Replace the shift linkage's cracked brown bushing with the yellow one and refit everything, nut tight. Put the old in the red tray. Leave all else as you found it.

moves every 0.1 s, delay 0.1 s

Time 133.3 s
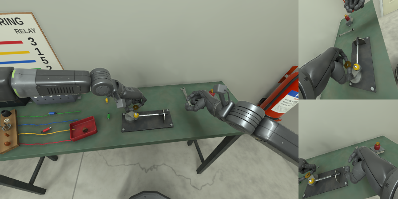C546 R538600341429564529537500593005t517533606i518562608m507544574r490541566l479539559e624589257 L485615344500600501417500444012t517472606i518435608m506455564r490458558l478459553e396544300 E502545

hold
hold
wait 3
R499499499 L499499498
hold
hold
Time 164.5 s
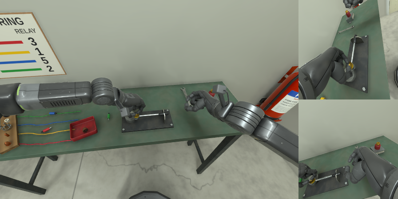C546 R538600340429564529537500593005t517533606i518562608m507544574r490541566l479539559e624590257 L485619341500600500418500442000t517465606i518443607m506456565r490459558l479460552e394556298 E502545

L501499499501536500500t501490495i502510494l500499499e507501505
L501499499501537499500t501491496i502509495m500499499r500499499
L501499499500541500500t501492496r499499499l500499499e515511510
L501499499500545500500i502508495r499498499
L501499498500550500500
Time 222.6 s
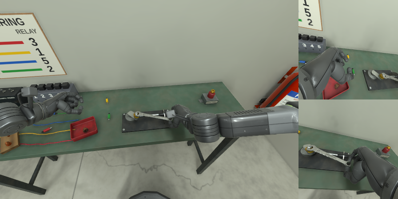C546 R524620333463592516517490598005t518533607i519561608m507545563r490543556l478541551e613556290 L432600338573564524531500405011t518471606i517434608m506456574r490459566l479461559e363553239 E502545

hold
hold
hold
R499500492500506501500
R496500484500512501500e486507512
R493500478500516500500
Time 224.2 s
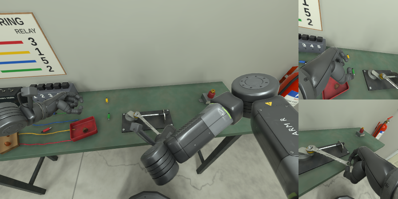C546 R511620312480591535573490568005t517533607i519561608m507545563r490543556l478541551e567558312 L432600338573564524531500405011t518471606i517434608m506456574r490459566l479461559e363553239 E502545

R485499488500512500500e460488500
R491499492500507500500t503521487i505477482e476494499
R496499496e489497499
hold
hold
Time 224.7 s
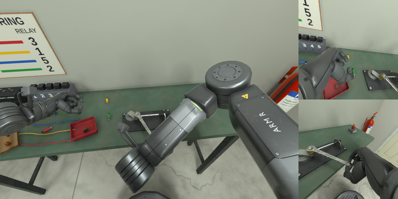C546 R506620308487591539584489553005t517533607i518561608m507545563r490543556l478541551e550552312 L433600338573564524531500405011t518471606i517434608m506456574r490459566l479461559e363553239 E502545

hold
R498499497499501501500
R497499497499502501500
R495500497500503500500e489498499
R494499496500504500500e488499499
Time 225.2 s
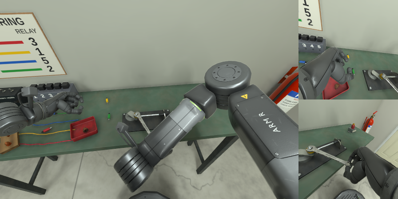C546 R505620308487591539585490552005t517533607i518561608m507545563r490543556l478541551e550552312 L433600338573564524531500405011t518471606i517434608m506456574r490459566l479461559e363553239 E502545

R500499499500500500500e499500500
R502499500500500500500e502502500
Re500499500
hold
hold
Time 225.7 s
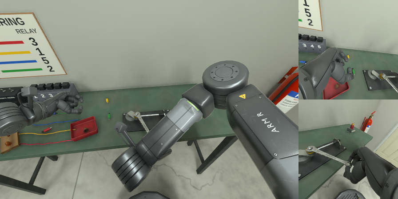C546 R505620308489591539586489550005t517533607i518561608m507545563r490543556l478541551e549552312 L433600338573564524531500405011t518471606i517434608m506456574r490459566l479461559e363553239 E502545

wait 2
R500500499500502501500
R499500498
R497500497500502501500
R496499497500502501500e492499499
R495499496500503501500e490497499
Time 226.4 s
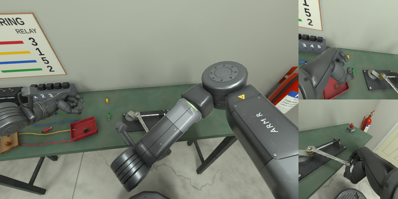C546 R505620307489591539587490549005t517533607i518561608m507545563r490543556l478541551e548552312 L433600338573564524531500405011t518471606i517434608m506456574r490459566l479461559e363553239 E502545

R495499496500504501500e490496499
R494499496500504500500
R494499496500504500500
R494499496500503500500e489499498
R495500496500503501500e490498498
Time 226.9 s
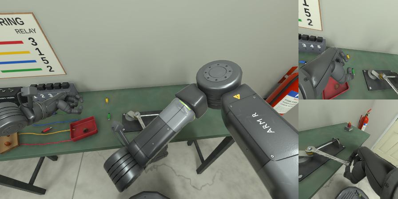C546 R503620306491591540590490543005t517533607i518561608m507545563r490543556l478541551e544551312 L433600338573564524531500405011t518471606i517434608m506456574r490459566l479461559e363553239 E502545

R495500497500504501500e491500498
R494499497500504500500e490501498
R494499496500503500500e490500498
R494499496500503501500e491499498
R494499497499504501500e492499498
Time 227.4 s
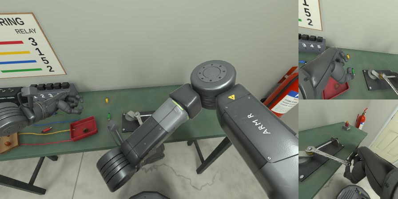C546 R501620305493591541592490538005t517533607i518561608m507545563r490543556l478541551e540551311 L433600338573564524531500405011t518471606i517434608m506456574r490459566l479461559e363553239 E502545

R494499497500504500500e491500498
R494499497500503500500e491500498
R494499497500503501500e492499498
R493500497500504501500
R493499497500504501500
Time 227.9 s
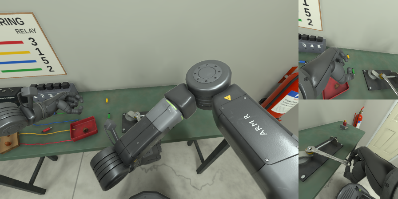C546 R499620305496591541594490533005t517533607i518561608m507545563r490543556l478541551e537550310 L433600338573564524531500405011t518471606i517434608m506456574r490459566l479461559e363553239 E502545

R493499497500503500500
R494499497500503500500e492499498
R494500497500504501500e490497497
R493499497500504501500e491500497
R493499497500504501500e493501498
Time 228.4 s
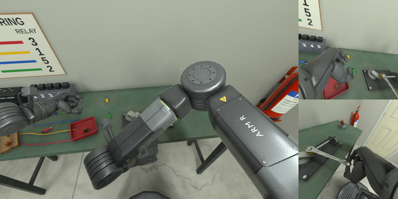C546 R496620304498591541596490527005t517533607i518561608m507545563r490543556l478541551e533550309 L433600338573564524531500405011t518471606i517434608m506456574r490459566l479461559e363553239 E502545

R494499498500503500500e493499498
R502499500500499500500e500499500
Re503499501
hold
hold
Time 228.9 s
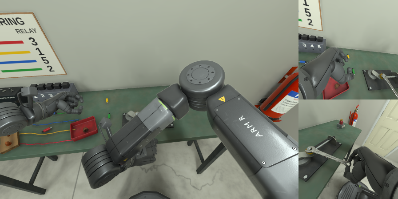C546 R496620304499591541596490525005t517532607i518561608m507545563r490543556l478541551e533550309 L433600338573564524531500405011t518471606i517434608m506456574r490459566l479461559e363553239 E502545

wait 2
R500499499
R498500499500500500500t504521488i505477481
R497500498
R495499498500501500500
R494499498500502500500
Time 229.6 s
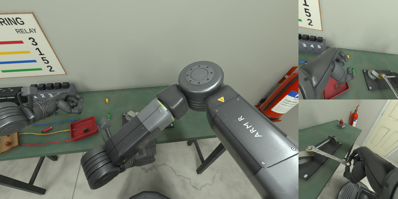C546 R495620303499591541596490525005t518533607i519561608m507545563r490543556l478541551e532550309 L433600338573564524531500405011t518471606i517434608m506456574r490459566l479461559e363553239 E502545

R494499498500503500500
R493499498500504501500e492499497
R493499498500504501500e492498497
R493500499500503500500e492498497
R493500499500503500500e492500497
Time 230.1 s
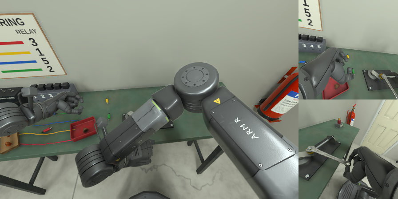C546 R493620303501591541598490519005t518533607i519561608m507545563r490543556l478541551e529550308 L433600338573564524531500405011t518471606i517434608m506456574r490459566l479461559e363553239 E502545

R493499499500504500500e492500497
R493499499500504501500e492500497
R493499499500503501500
R493499499500503500500
R493499499499503500500
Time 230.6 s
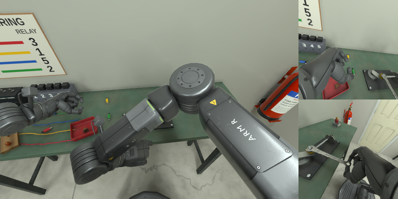C546 R491620303504591541599490514005t518533607i519561608m507545563r490543556l478541551e527550307 L433600338573564524531500405011t518471606i517434608m506456574r490459566l479461559e363553239 E502545

R494499499498504500500
R494499499498504500500
R493500499497503500500e493499497
R493500499497503500500
R493499500497503500500
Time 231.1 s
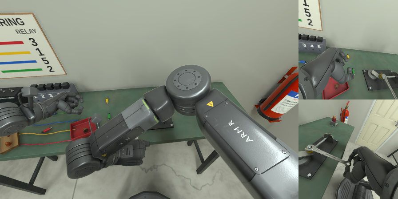C546 R488621302507593537599489508005t518533607i519561608m507545563r490543556l478541551e525551306 L433600338573564524531500405011t518471606i517434608m506456574r490459566l479461559e363553239 E502545

R493499500497504501500
R493499500497504501500
R493499500497504500500
R493499500497503500500
R494499500497503500500e496498498
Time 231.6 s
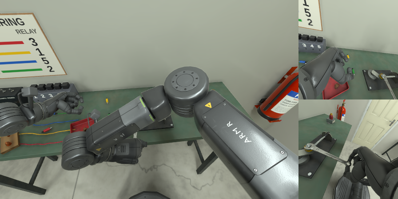C546 R486620302510594532599489502005t518533606i519561608m507545563r490543556l478541551e523552306 L433600338573564524531500405011t518471606i517434608m506456574r490459566l479461559e363553239 E502545

hold
hold
hold
R501500500502497501500
R504500499503495501500
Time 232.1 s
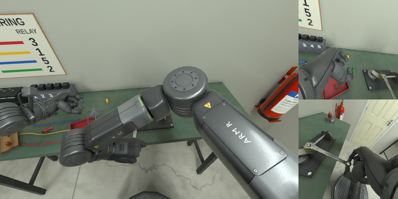C546 R486620302510595530599489501005t518533607i519561608m507545563r490543556l478541551e523551306 L433600338573564524531500405011t518471606i517434608m506456574r490459566l479461559e363553239 E502545

R505499499502495500500
R505499500501496500500
R505499500500497500500e504503502
R505499500500498500500e502502501
Re500501500
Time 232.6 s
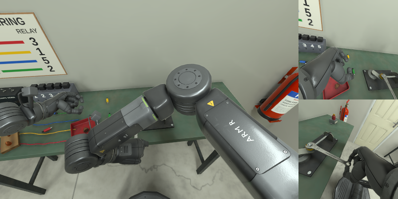C546 R488620302508594533599489508005t519532607i519560607m507545563r490543556l478541551e525550306 L433600338573564524531500405011t518471606i517434608m506456574r490459566l479461559e364553239 E502545

hold
hold
hold
hold
hold
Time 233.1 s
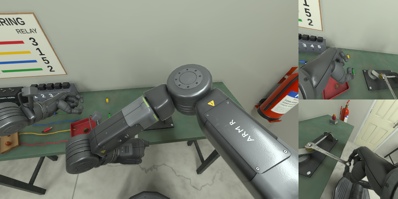C546 R488620302508594533599489508005t519532607i519560607m507545563r490543556l478541551e526551306 L433600338573564524531500405011t518471606i517434608m506456574r490459566l479461559e364553239 E502545

R502499500
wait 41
Rt502522487i505478483
hold
hold
R501499500
hold
R502499499500499501500
R503499497
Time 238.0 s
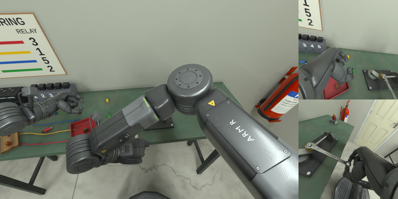C546 R489620302507594533599489509005t519532607i518560607m507545563r490543556l478541551e526551307 L433600338573564524531500405011t518471606i517434608m506456574r490459566l479461559e364553239 E502545

R503499496
R503499495
R503499494
R503500494
R503500494
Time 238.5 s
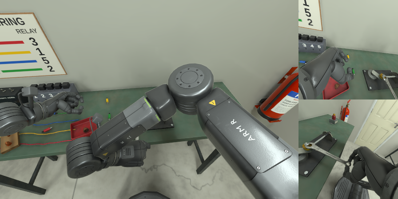C546 R490620300506594533599490510005t519532607i518560607m507545563r490543556l478541551e526550307 L433600338573564524531500405011t518471606i517434608m506456574r490459566l479461559e364553239 E502545

R502499496
R502499498
hold
hold
hold
R500489501499500500500
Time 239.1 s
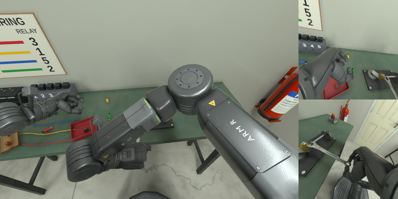C546 R490621298507594533599490510005t519532607i518560607m507545563r490543556l478541551e526551307 L433600338573564524531500405011t518471606i517434608m506456574r490459566l479461559e364553239 E502545

R500477503497500499500e500480499
R500465507495500499500e504466499
R500459511494500499500e506461497
R500459515494500499500e509463497
R500464515495500499500t500522487e507470496
